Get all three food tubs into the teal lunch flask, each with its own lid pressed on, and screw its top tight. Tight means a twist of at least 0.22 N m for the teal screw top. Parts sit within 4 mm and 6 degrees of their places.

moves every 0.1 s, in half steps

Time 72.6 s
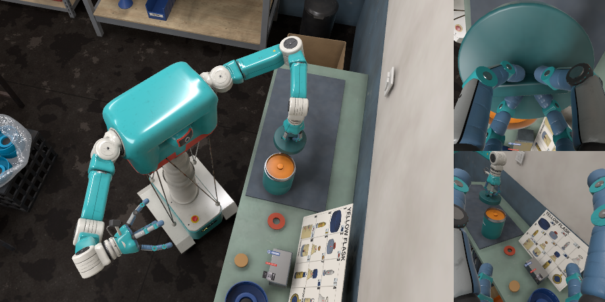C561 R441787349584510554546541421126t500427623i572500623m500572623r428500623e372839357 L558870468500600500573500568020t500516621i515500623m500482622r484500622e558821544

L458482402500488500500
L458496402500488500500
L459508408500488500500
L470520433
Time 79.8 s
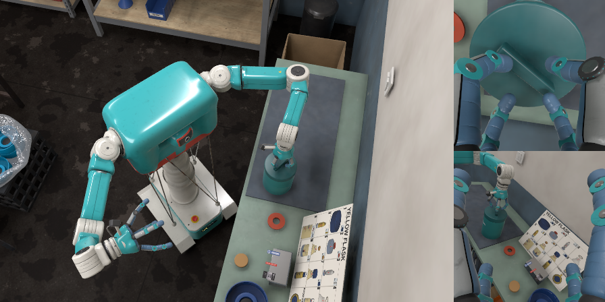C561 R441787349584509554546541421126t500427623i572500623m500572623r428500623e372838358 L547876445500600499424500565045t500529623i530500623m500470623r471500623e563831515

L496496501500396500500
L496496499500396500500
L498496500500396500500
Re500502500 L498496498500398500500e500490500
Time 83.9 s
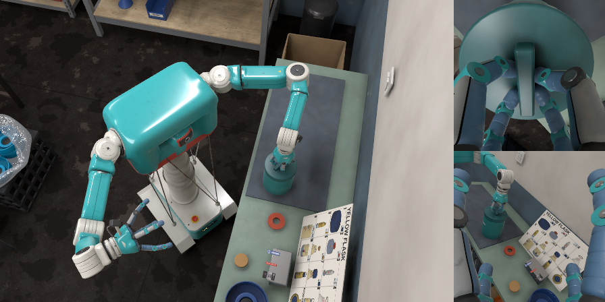C561 R441787349584509554546541421126t500427623i572500623m500572623r428500623e372839357 L548882444500600499600500497019t500512622i521500622m500480623r487500623e562828515

Lt500476482i463500474m500538472r535500471
Lt500477483
L498498500
L498504500500508500500
L498506500500542500500i464499475m500537473
L498506498500580500500
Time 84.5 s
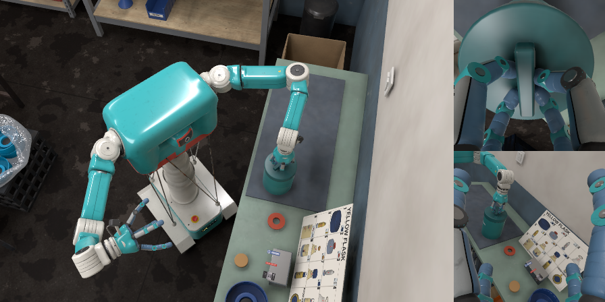C561 R441786349584509554546541421126t500427623i572500623m500572623r428500623e372839357 L548882444500600499600500490018t500512622i521500622m500480623r487500622e563829515

L498508498500596500500
L496508501500600498500
L496510501500600498500
L496510501500600500500e500500502
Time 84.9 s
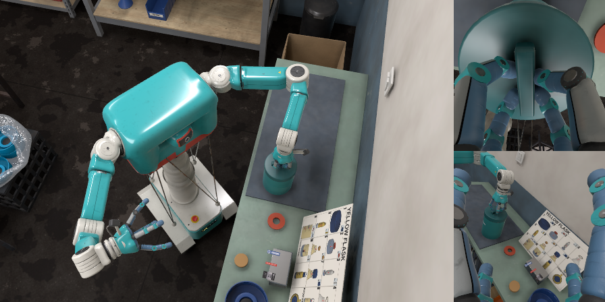C561 R441787349584509554546541421126t500427623i572500623m500572623r428500623e372839357 L547882444500600500562500422018t500512622i521500622m500480623r487500622e563830515

L496512501500602500500e500500500
L496512501500602500500t500478484i464499475r535499472e502510502
L498514502498600500500i464499475r535499472e500510502
L498514502498600500500i464499475r535499472e501508504
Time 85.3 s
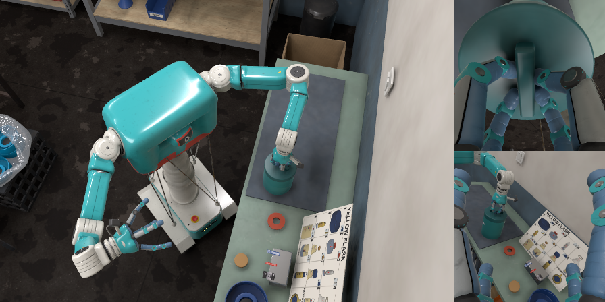C561 R441786349584509554546541421126t500427623i572500623m500572623r428500623e372838358 L547882444500600500492500400018t500512622i521500622m500480623r487500622e563830515

L498516502500602500500
L498516502500602500500
L498518502498600500500
L498518502498600502500
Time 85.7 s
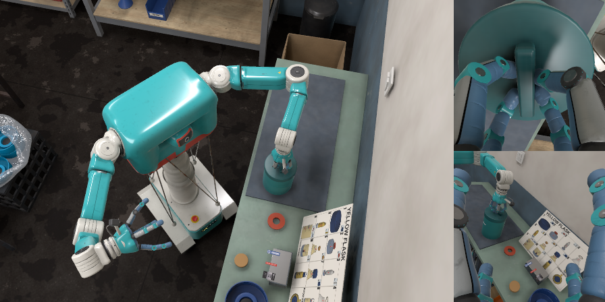C561 R441786349584509554546541421126t500427623i572500623m500572623r428500623e372839357 L547882444501600500426500433018t500512622i521500622m500480623r487500622e563831515

L500518502500600502500
L500520502500596502500
L500520502500576502500
L500520502500554502500
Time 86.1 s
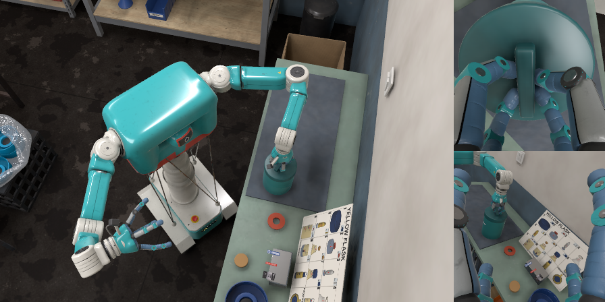C561 R441786349584509554546541421126t500427623i572500623m500572623r428500623e372839357 L547882445501600499400501494018t500512622i521500622m500480623r487500622e563832515

L500520502500544502500
L500518502500542502500
L500518500501540504500e502502502
L500518500501540504500
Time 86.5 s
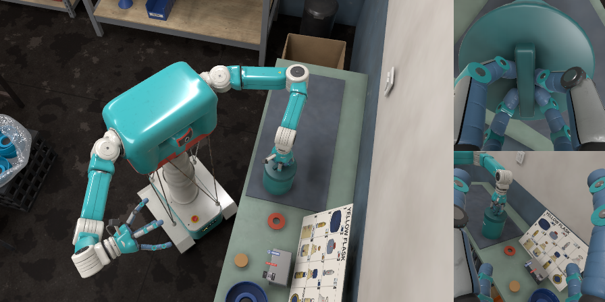C561 R441786349584509554546541421126t500427623i572500623m500572623r428500623e372838357 L547882445501600499403501525018t500511622i521500622m500480623r487500622e563832516

L500520500500542502500
L500520500502540502500
L502500500500500500500
hold
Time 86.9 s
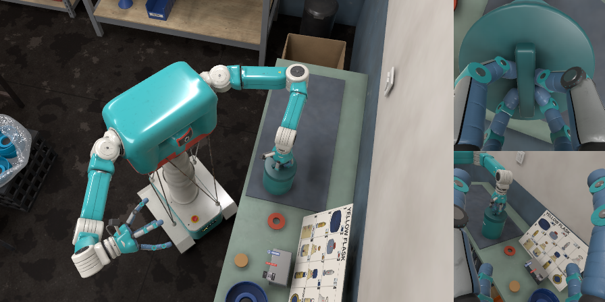C561 R441787349584509554546541421126t500427623i572500623m500572623r428500623e372839357 L547882445501600499409501542018t500512622i521500622m500480623r487500623e563831516

hold
L498500502
hold
hold
L498502502500502500500
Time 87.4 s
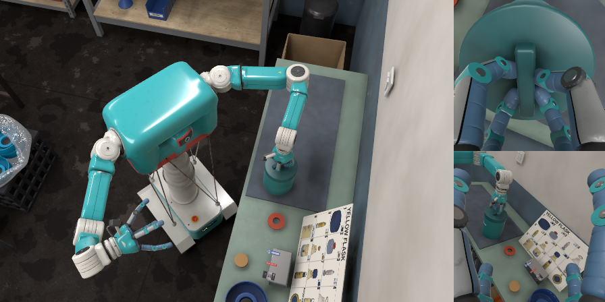C561 R441786349584509554546541421126t500427623i572500623m500572623r428500623e372838357 L547882445501600499408502539018t500512622i521500622m500480623r487500623e563831516

L498508502500506500500
L498512502500510502500
L500498500500500500500
hold
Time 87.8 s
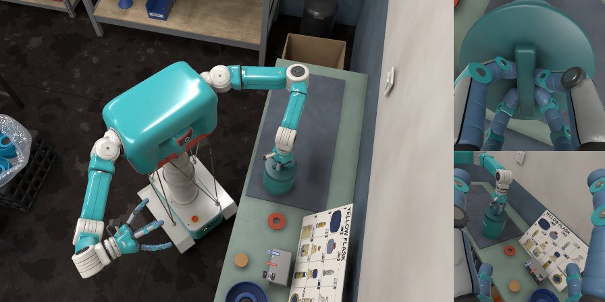C561 R441787349584509554546541421126t500427623i572500623m500572623r428500623e372838357 L547882444502600498408502540018t500512622i521500622m500480623r487500623e563832516

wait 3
Li466500477m500535475r534500473
Lt500489493i482500491m500519490r519500489
Lt500501500i500500501m500500501r500500501
Lt500502500i502500500m500498500r498500500
Lt500502500i502500500m500497500r497500500
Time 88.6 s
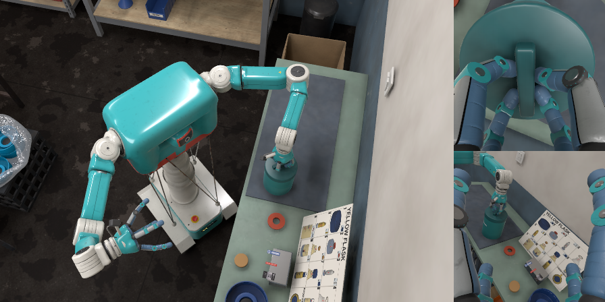C561 R441786349584509554546541421126t500427623i572500623m500572623r428500623e372838357 L547882444502600498408502540022t500514622i523500623m500478624r486500623e563831516

Lt500503499i503500499m500497499r496500499
Lt500511501i509500500m500492500r487500500
Lt500522501i519500500m500483500r477500500
Lt500518501i514500500m500487500r482500500
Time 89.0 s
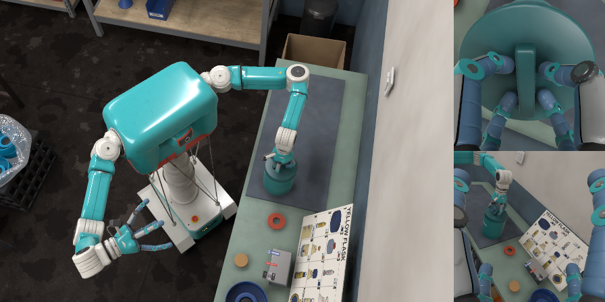C561 R441787349584509554546541421126t500427623i572500623m500572623r428500623e372838357 L547882444502600498408502540041t500525623i531500623m500470623r475500623e563832516

Lt500512500i507500500m500492500r485500500
Lt500506500i498500500m500501500r491500500
L498482502t500501500i498500500r501500500
L498456502t500492499i490500498m500511498r512500498
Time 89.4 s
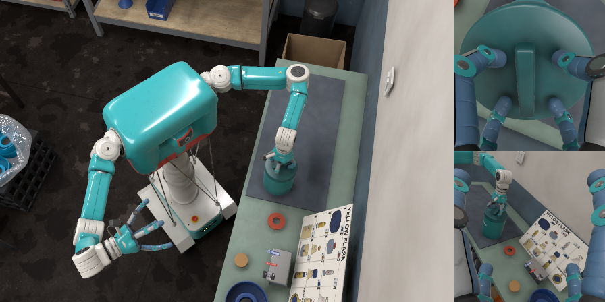C561 R441787349584509554546541421126t500427623i572500623m500572623r428500623e372838357 L547881444501600499408502540059t500537623i537500623m500464623r462500623e563831516

L500438502495500497500t500483496i480500495m500520494r524500494
L498430502490500492500t500478493i473500490m500527489r530500489
L496440503485500487500t500506502i506500502m500492502r492500502
L496458503480500484500
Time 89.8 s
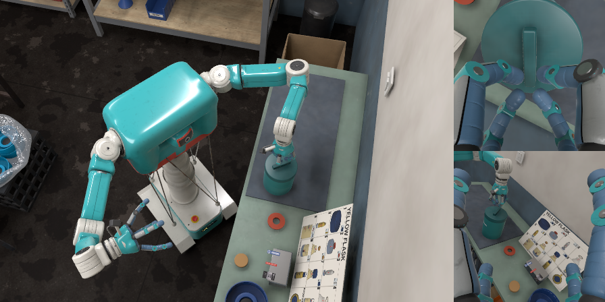C561 R441786349584509554546541421126t500427623i572500623m500572623r428500623e372838357 L547868445507599492409510540023t500520619i518500618m500484617r485500617e562825518

L496470503476500480500
L499476504473500479500r491500502
L499480504474500481500
L497482505476500480500m500499500
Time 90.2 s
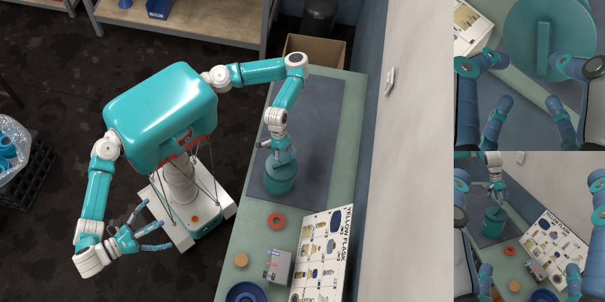C561 R441787349584509554546541421126t500427623i572500623m500572623r428500623e372838357 L548863445522594473412531536055t500534623i534500623m500466623r466500623e562823526

L496484503478500482500
L498488502483500487500
L498492502491500494500
hold
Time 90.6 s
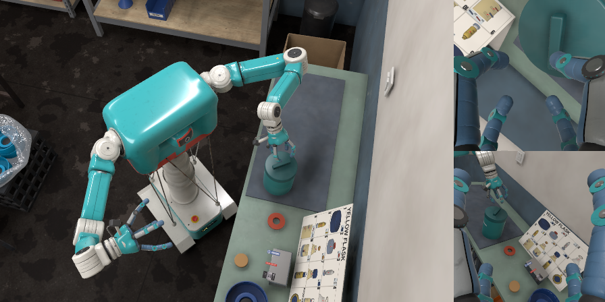C561 R441786349584509554546541421126t500427623i572500623m500572623r428500623e372838357 L547861445531587461416544531055t500535624i534500623m500465623r466500623e561822530

hold
hold
hold
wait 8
L498496500500500498500
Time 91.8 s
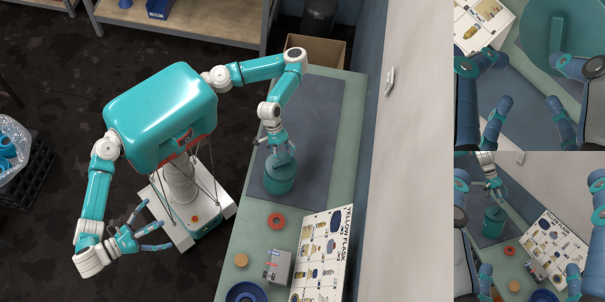C561 R441787349584509554546541421126t500427623i572500623m500572623r428500623e372838357 L547861444531587461416544531055t500535624i534500623m500465623r466500623e561822530

hold
hold
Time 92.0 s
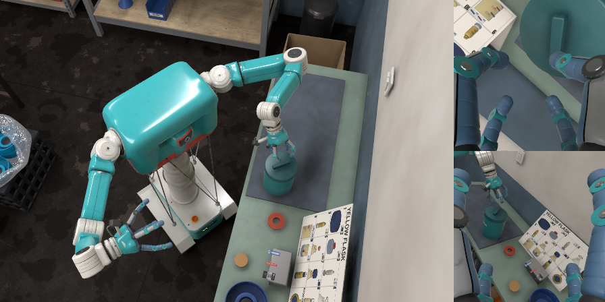C561 R441787349584509554546541421126t500427623i572500623m500572623r428500623e372838357 L547861444532587461416544531055t500535624i534500623m500465623r466500623e561822530

L500496502
done
